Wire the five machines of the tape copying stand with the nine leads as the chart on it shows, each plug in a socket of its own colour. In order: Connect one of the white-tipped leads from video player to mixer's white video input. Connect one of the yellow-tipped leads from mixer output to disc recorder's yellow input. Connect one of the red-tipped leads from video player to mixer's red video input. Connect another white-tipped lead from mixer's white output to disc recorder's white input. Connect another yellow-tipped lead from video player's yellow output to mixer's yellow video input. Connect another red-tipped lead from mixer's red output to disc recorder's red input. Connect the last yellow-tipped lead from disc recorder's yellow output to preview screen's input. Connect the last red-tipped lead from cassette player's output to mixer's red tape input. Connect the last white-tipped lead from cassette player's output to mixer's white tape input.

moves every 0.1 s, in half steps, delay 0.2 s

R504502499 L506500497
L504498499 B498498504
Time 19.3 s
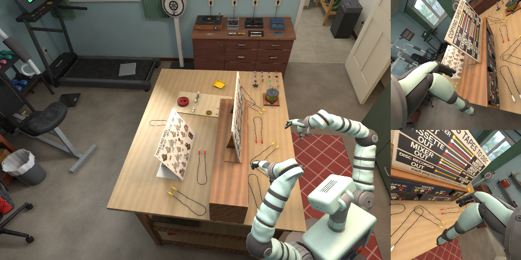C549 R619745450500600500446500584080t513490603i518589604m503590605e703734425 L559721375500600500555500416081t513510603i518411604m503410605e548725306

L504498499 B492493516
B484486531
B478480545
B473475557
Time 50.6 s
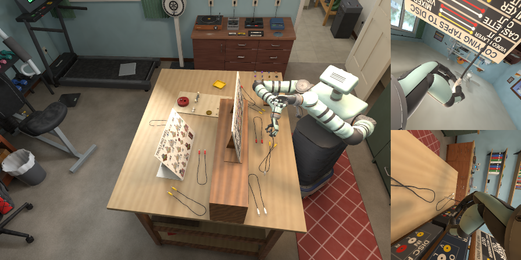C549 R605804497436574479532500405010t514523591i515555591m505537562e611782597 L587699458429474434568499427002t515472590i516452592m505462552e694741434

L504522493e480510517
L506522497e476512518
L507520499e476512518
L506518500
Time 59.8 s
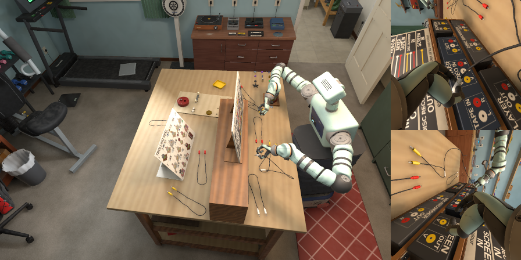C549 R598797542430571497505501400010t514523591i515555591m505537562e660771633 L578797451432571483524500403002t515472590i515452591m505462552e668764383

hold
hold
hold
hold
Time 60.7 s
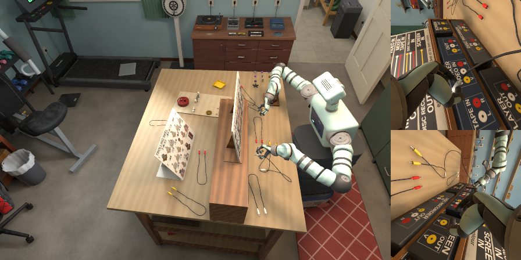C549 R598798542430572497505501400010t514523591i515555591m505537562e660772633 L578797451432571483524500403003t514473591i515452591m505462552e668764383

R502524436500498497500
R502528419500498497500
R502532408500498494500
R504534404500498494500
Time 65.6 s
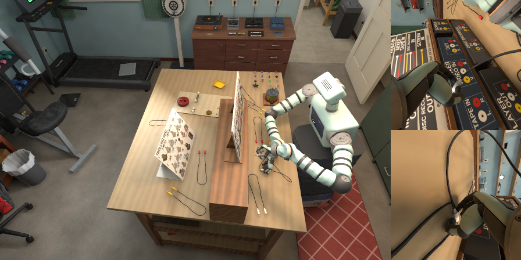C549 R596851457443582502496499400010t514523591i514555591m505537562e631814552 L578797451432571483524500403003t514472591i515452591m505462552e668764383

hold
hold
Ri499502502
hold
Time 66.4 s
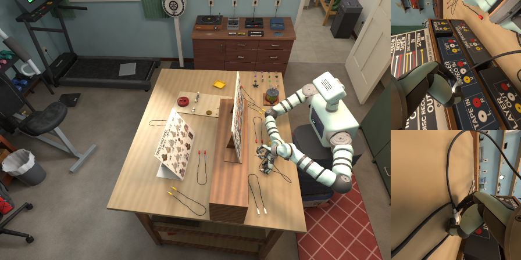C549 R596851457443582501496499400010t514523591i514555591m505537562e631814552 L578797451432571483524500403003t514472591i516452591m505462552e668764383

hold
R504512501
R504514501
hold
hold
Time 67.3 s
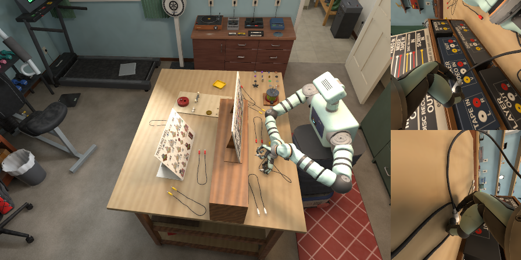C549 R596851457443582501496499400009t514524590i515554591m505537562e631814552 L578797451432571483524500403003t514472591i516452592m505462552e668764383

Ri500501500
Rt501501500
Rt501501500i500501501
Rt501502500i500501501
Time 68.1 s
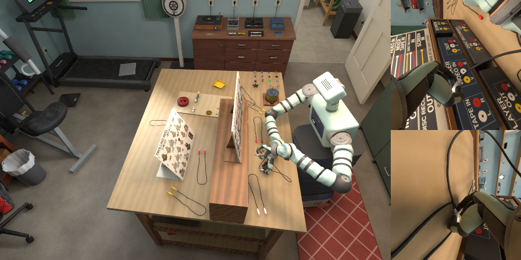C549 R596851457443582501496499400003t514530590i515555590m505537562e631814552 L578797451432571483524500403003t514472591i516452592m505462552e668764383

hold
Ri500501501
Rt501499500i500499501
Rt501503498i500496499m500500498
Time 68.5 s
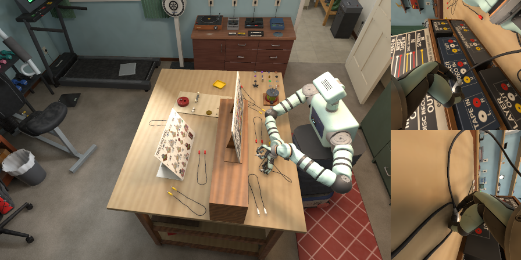C549 R596851457443582501496499400002t514531590i515555590m505537562e631814552 L578797451432571483524500403003t514472591i516452592m505462552e668764383

R506512503t501506496i501492498m500500497
Rt502507496i502492498
Ri501492498m500500497
hold
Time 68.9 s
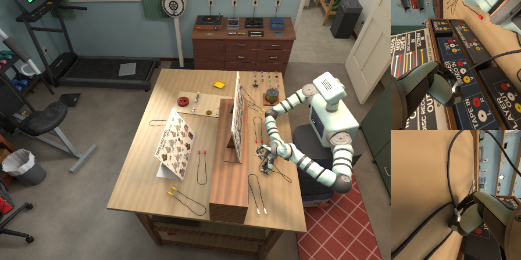C549 R596851456443582501496499400000t514532589i515554590m505537560e631814552 L578797451432571483524500403003t514472591i516452592m505462552e668764383

Rm500500497
Rt501507497
Rm500500497
hold
R506508506
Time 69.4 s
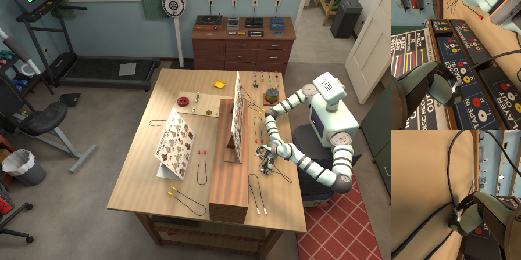C549 R596851456443582501496499400000t515532589i515554590m505537556e631814552 L578797451432571483524500403003t514472591i516452592m505462552e668764383

R506502506t501507496i501491497m500501498
R507488504 L506500503
R506472506 L511500506500502500500
R506452506t501506497i501493498 L525500514500506500500
R507442507t501504498i501496499m500500499 L542500526500508500500
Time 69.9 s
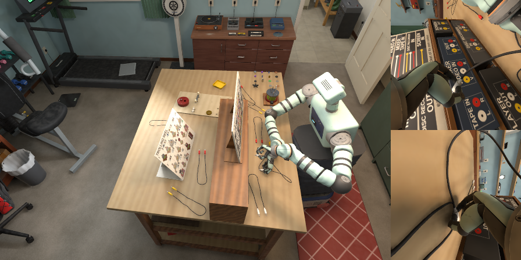C549 R596850457443582502496500400000t515532590i515553590m505537553e630813552 L578797451432571483524500403003t514472591i516452592m505462552e668764383

R508440523501498501500t500503498i500497499 L560498536500514500500
R507442541 L575500542500518500500
R505450562501498504500t500504498i500496499 L573502543500518500500t502494497i501505497
R505456579501498504500t501505497i501495498 L566502539500516500500t502493497i501506497
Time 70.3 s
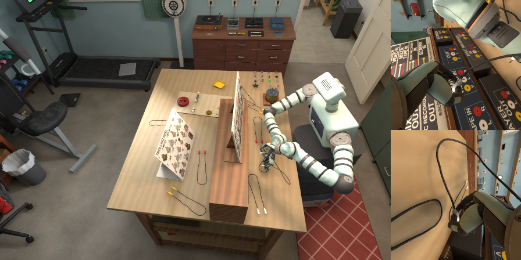C549 R596838459443582502497500400001t515532590i515553591m505538552e627807555 L587797455431571488517500402003t514472591i516452592m505462552e671763382

R506462589501498504500t501506497i501494498 L549500530500512500500t502492496i501507496
R508462593501498504500t501507496i501494497 L531500520500508500500t501491496i501508495
R506464595501498504500t501508496i501493497 L517502511t501492497i501507496
R506464595501498504500i501492496 Lt500495498i501504498
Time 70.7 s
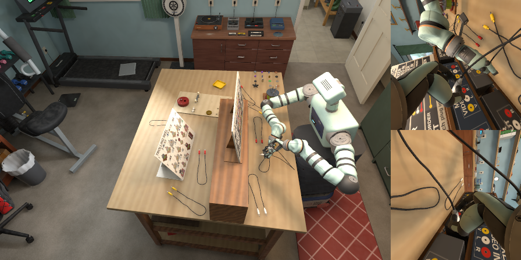C549 R597827475440580500498499400001t515532590i515552591m505538552e625803570 L600797463429571496506500400002t516472590i516452591m505462552e675762380

R506464595503498503500t502509495
R506464595503498503500
R506462595501498504500
R506462595501498504500
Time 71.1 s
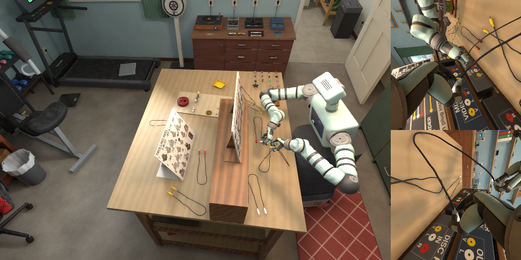C549 R597819496437577499501500400001t515532590i515552591m505538552e627797591 L602797464429571497504500400002t515472590i516452592m505462552e675762380

R506462595501498504500
R506462595501498504500
R506462595500498506500
R506464592500500506500
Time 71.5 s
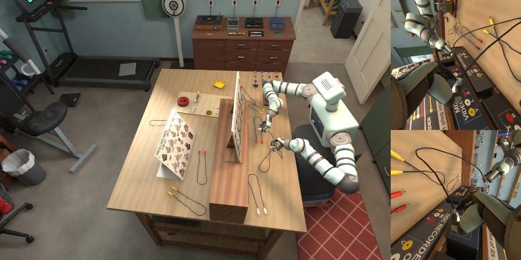C549 R598810517434575498503500400001t515532590i515552591m505538552e636789612 L602797464430571497504500400002t515472590i516452592m505462552e675762380

R503466583501500504500
R502470574501498504500
R502478554
R502486534
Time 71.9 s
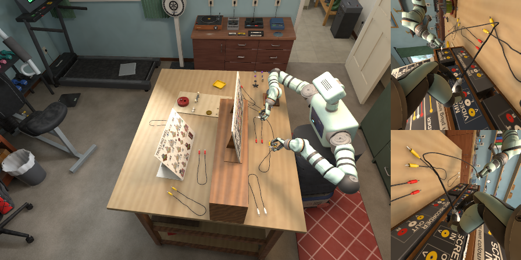C549 R598802536431572498504501400000t515532590i515552591m505538552e653778629 L602797465429571497504500400002t515472590i516452592m505462552e675762380

Rt500507496i501493497
R501498504t500504498i501496498
Rt500503499i501497499
hold
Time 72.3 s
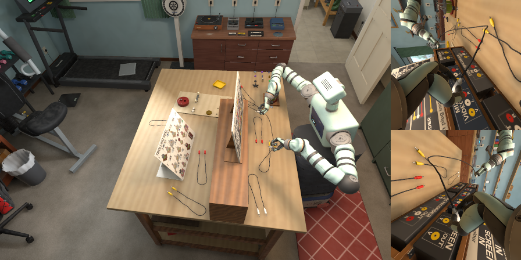C549 R598798544430571497505501400000t515532590i515552591m505538552e662773634 L602797464430571497504500400002t515472590i516452592m505462552e675762380

hold
Ri500497499
hold
R504500499 L504500499
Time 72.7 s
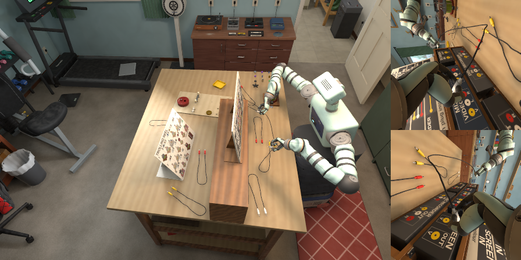C549 R598798544430571498505501400001t515531590i515552591m505538552e663773634 L601797464430571497504500400002t515472590i516452592m505462552e675762380

R504500490 L502504490500502497500
R503500477499502499500 L497510480500502494500
R499500456499504496500 L492518463500504489500
R496500436500504494500 L486526446502508484500
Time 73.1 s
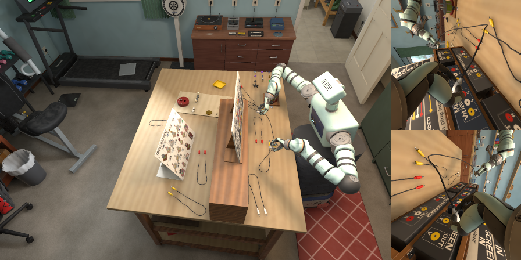C549 R598799544430572498505501400001t515531590i515552591m505538552e661773634 L601798463430572497504500400002t515472590i516452592m505462552e676762380

R498500418500504492500 L481532429500510480500
R498500407499506490500t501504498i501496498 L478536421500512477500t500495498i501505497
R498498401500506492500t501506497i501495498 L480538416500512477500t500494498i501506497
R498500401500506492500i501494498 L480540416497512477500t500493497i501507496
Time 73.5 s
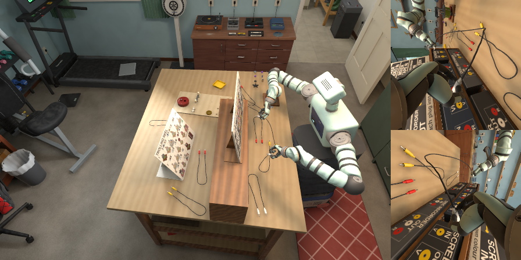C549 R597799531434575500501501400001t515531590i515552591m505538552e646777623 L598803452439579501498500400002t515472590i516452592m505462552e680762378

R500500402499506490500t501507496i501493497 L478540421497512477500t500492497i501508496
R498500404499506490500t501508496 L478542429497512480500t501491496i502509495
R497500405499506490500t501509495i502492496 L479548447497510483500t501490495i502510494e425544523
R497500405497506489500 L481552469496506487500
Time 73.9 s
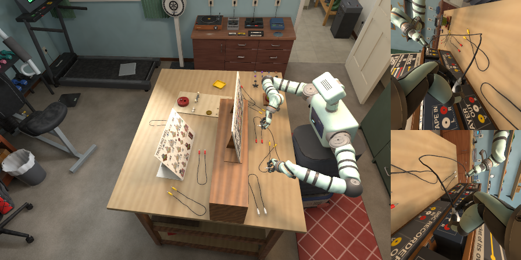C549 R595799509440580503496501400001t515532590i515552591m505538552e629777602 L592812434455589506489501401002t515472590i515452591m505462552e679766378

R498500407496506490500t501510495 L480558497496504493500
R498500407496506490500 L480564520
R497502408497506491500 L480562528
R494504414497504491500 L478556529
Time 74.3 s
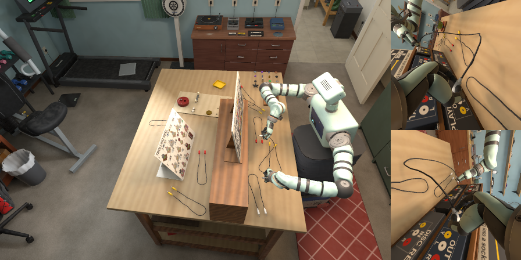C549 R594799487447584506491501400000t515532590i516552591m505538552e621774580 L587824426465593507483501402002t515471590i515452592m505462552e671772380

R489514429496504493500 L476544529
R482526450496504496500 L473532524500498500500
R475536474497502497500 L473518518
R469540494 L472508514499500501500
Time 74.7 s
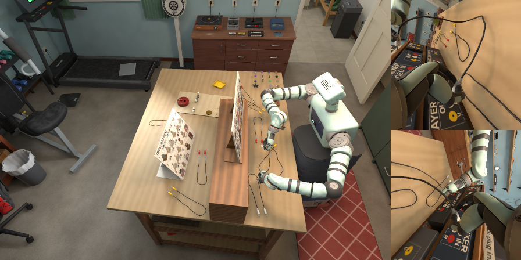C549 R591801468453588507487501401000t515532590i516552591m505538552e620774560 L581837432465593507483500402002t515471590i515452592m505462552e663781384

R467532504 L474504511t500492497i502508495
R467522510497500500500 L482504510t500495498i501506496
R473512510t502508496i500492496 L490502507t500496498i501505497
R480506508t502507496i500493496 L496500504
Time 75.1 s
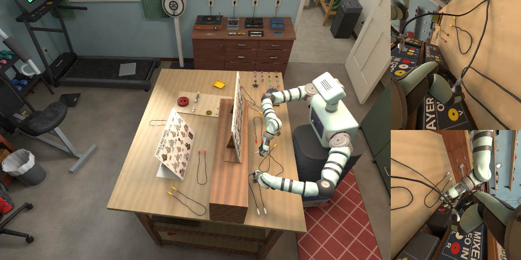C549 R584809464454589507486501401000t515532590i516552591m505538552e621779556 L574840435465594506483500402002t515471590i516452592m505462552e656784389

R487502507t502504498i500496498 Li501505497
R494500506t501504498 L503498503
R500500503
hold
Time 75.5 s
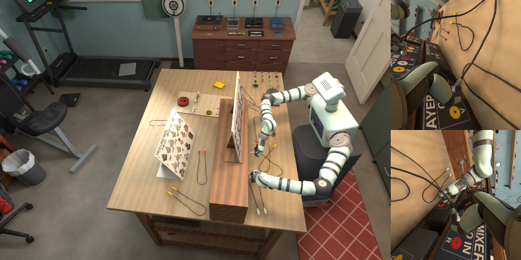C549 R578811465454589507486500401001t516532590i515552591m505538552e621781556 L572840435465594506483500402002t515472590i516452591m505462552e654785390

hold
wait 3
R507500504
R507500507 L504498504
R506498509
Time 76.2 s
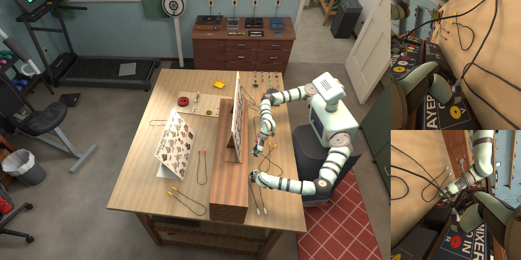C549 R577811465454589506486500401001t516532590i515552591m505538552e621781556 L571840436465593506483500402002t515472590i516452591m505462552e654785390

L504500504
hold
hold
R504500501500502500500 L503500503
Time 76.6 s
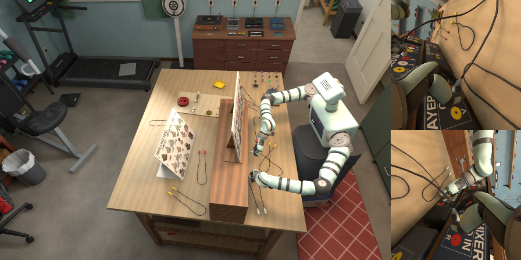C549 R577811466454589506486500401001t516532590i515552591m505538552e621781557 L571840436465593506483500402002t515472590i516452591m505462552e654785390

R501500501501504501500 L500500503500498500500
R500500503501504504500 L499500501
R500498503 L500502503
R503498503500502503500
L504500501499498501500
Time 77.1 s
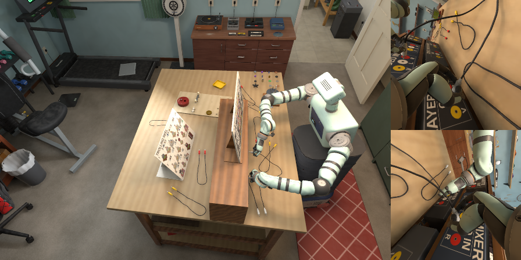C549 R576811466453588508484500401001t516532590i515552591m505538552e621781556 L570840436465594506483500401002t515472590i516452591m505462552e653785391

R508500503500500500500
hold
R506500503
hold
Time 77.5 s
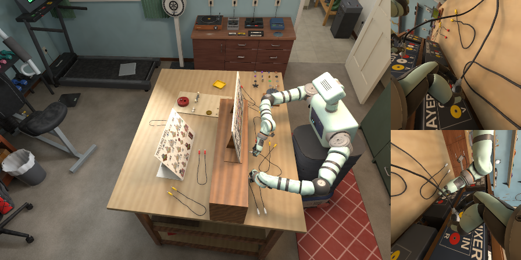C549 R576811466452587508483500401001t516532590i515552591m505538552e621781556 L570841436465594506484500401002t515472590i516452591m505462552e653785391

hold
R507500501500498500500
R507500501499496499500
R506500503 L506498500
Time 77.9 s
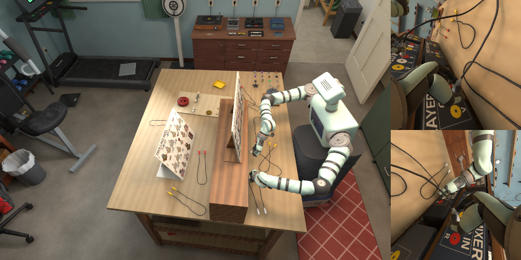C549 R576811466452587508483500401001t516532590i515552591m505538552e621781556 L570841436465593505484500401002t515472590i516452591m505462552e653785391

R506500503501498499500
R506500503501498499500 L504498501501500501500
hold
L506500503
